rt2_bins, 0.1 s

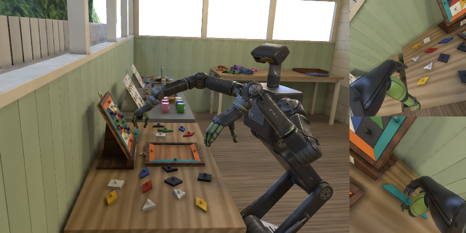R 644 -398 83, -1 0 -100, 99 -10 -1, 31, tips 15 24 125, 24 70 126, 7 70 125, -10 40 66, -21 39 59. L 453 378 259, 0 0 -100, -100 0 0, 96, tips 15 12 123, 21 -106 124, 4 -106 125, -13 -107 122, -28 -104 102. Base. Camera 915 1416 666, -25 -93 -27, -97 25 3

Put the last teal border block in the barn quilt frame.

0 132 119 123 128 128 123 171 128 128 128 128 128 128 128 128 128 128 128 128 128 128 128 128 128 128 128 128 128 0 128 128 128 128 128 128 128 128 128 128 128 128 128 128 128 128 128 128
